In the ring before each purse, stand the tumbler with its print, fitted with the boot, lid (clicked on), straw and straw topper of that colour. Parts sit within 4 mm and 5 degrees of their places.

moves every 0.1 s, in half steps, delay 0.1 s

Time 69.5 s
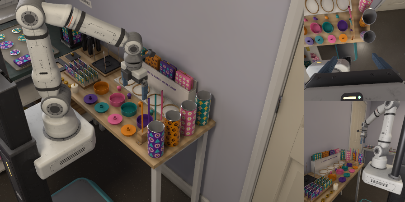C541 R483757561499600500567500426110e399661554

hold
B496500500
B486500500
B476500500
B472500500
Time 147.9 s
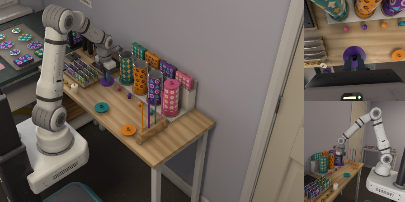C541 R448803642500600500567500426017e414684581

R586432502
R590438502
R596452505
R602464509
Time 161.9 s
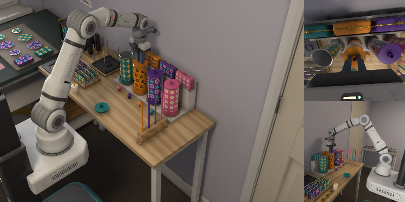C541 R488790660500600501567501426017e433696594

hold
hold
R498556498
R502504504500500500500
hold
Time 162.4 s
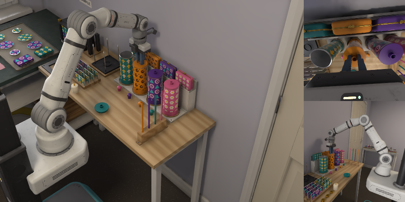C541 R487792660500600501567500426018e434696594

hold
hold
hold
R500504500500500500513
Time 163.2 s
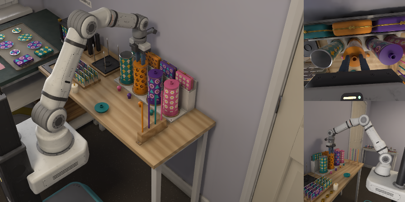C541 R488792661500600500567500426029e433696594

hold
R502502500
R500494500
R498486496
R486478488
R471480477500500500506
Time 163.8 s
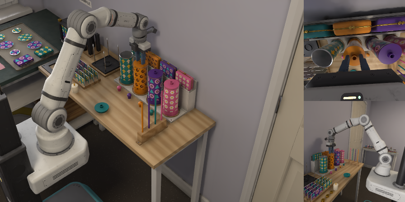C541 R487790660500600500567500426030e433696594

R451490465
R435504454
R423512444
R416520438
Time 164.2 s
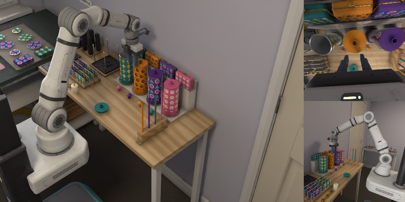C541 R476789652501600501567500426036e426690587

R414530438
R416540442
R423552446
R429564450
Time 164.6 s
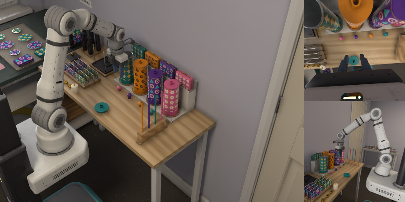C541 R459796640501600501567500426036e416683578

R435574456
R439580462500500502500
R443586465
R449586467
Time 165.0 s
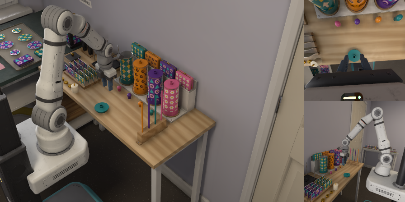C541 R445811631500600501567500426036e413682577

R461578473
R473564481
R484544490
R492528496
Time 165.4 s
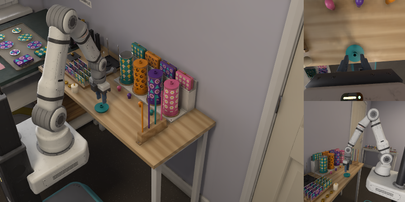C541 R438827625500600500567500426036e416686585

R496512498
hold
hold
hold
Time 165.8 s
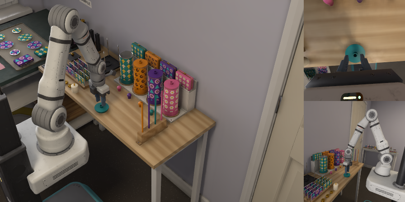C541 R437829625500600500567500426036e417687588

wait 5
R502500502
hold
hold
hold
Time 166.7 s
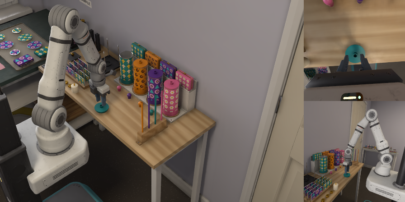C541 R437829625500600500567500426036e417687588

R500506498
R502512496
R502520496
R500524498
R500522498
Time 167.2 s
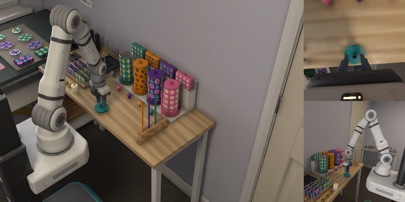C541 R438831625500600500567500426036e419688590

R500516500
R500508500
hold
hold
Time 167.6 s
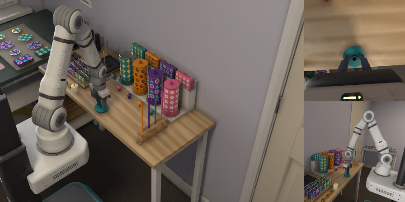C541 R437835625500600500567500426036e420690593

R500500500500500500464
hold
hold
hold
hold
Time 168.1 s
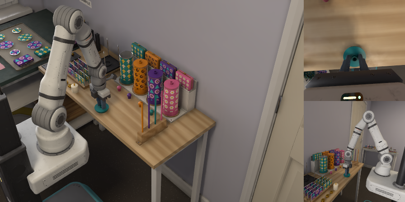C541 R437835625500600500567500426021e420691593

hold
R500494498
R500484500
R502466506
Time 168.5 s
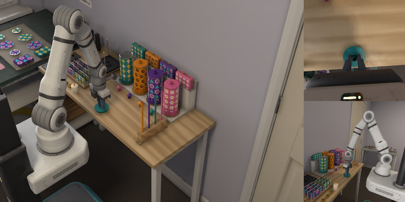C541 R437835625500600500567500426017e420690593

R506446518
R511428532
R515416550
R520410562
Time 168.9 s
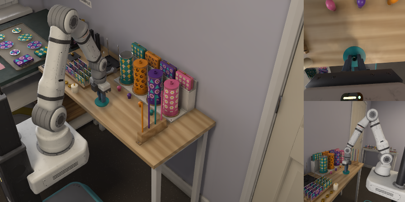C541 R439824628500600500567500426017e416686586

R522410567
R522412569
R524414571
R524418577
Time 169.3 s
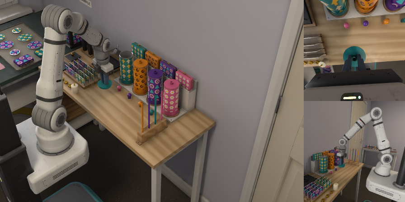C541 R443806642500600500567500426017e412683581

R526424581
R530434585
R536446591500500500500
R541462597
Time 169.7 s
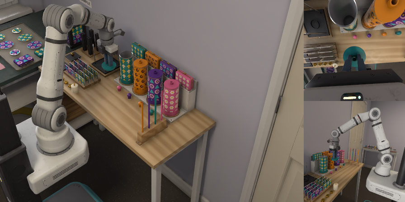C541 R449790659500600500567500426017e414685585

R543478601
R540490595
R536498583
R528504563
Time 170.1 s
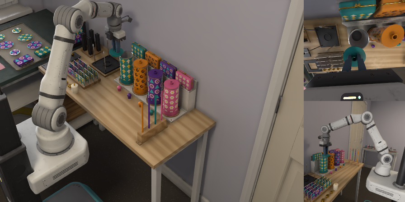C541 R457784679499600499567500426017e420694600

R519508540
R509506520
hold
R500500502
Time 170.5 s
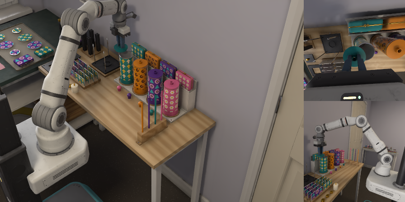C541 R462785689500600500567500426017e424701608

hold
hold
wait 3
R506500494
R514500486
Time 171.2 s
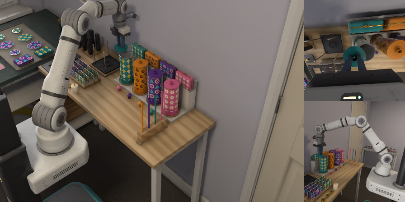C541 R462785689500600500567500426017e424701608

R525500471
R531502463
R529508469
R519516479
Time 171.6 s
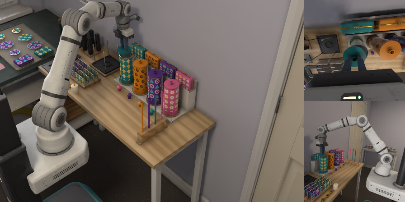C541 R467786683500600500567501426017e425700605

R510520490
R502522496
R500520500
R500518500
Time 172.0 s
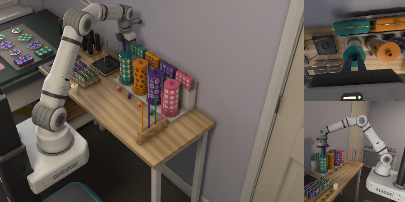C541 R469790681500600500567500426017e427700604

R500510500
hold
hold
R500516500
R500526500
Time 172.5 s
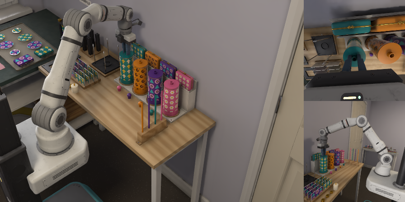C541 R469791681500600500567500426017e427700605

R500534500
R500540500
R500542500
hold
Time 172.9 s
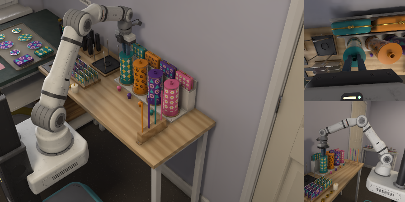C541 R469792681501600501567500426017e427700605

hold
R500532500
R500524500
R500514500
R500506498498500502513
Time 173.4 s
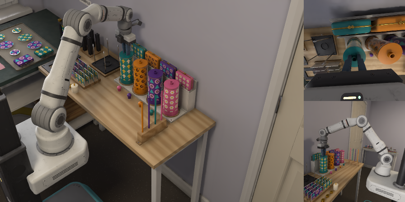C541 R469792681500600501567500426017e427700605

R500504500
hold
hold
hold
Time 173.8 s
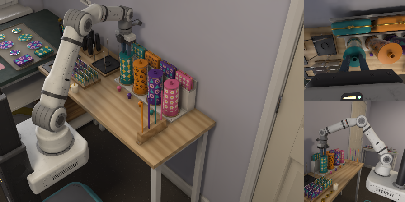C541 R469792681500600500567500426029e427700605

R500504498
R500502498
R500494500
R498482498
R492468486502500498500
R481464472502500496510
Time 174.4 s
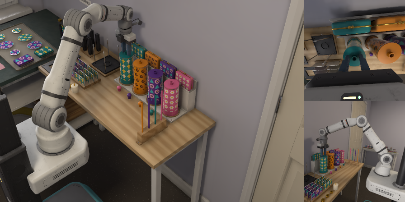C541 R469790681499600500567500426030e427700604

R469474455504500496500
R461498443504500496500
R458532435504500494500
R460564437506500494500
